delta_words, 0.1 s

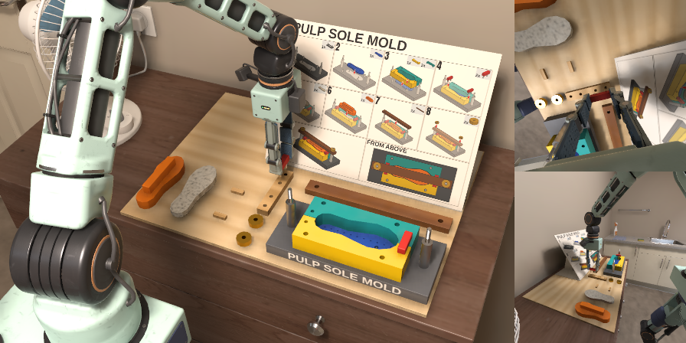R -14 811 945, 0 100 0, 44 0 90, 43. Base. Camera 896, -5 67 74, 100 8 0

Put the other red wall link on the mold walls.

R right 4 up 39 near 13 tipaway 0 close 9 B500500500
